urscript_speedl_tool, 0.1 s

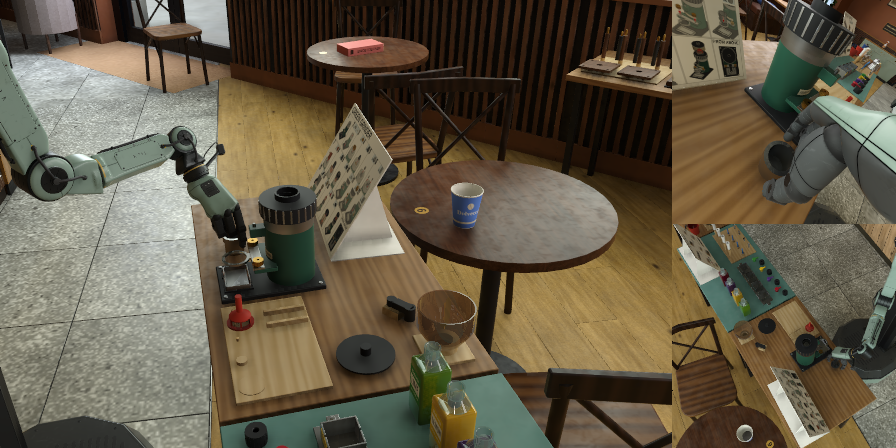R -271 828 1439, 13 98 11, 61 1 -80, 47, tips 20 10 149, 19 102 150, 8 52 90, -13 48 79. Base. Camera 1680, 0 49 87, 100 1 0

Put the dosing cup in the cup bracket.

speedl(in_tool([0.000, 0.000, 0.000, 0.00, 0.00, 0.00]), a=5)
rq_move(150)
set_thumb([0.001, 0.016, 0.000])
set_index([0.000, 0.000, 0.000])
set_middle([0.000, 0.000, 0.000])
set_ring([0.000, 0.000, 0.000])
set_base([0.000, 0.000, 0.00])
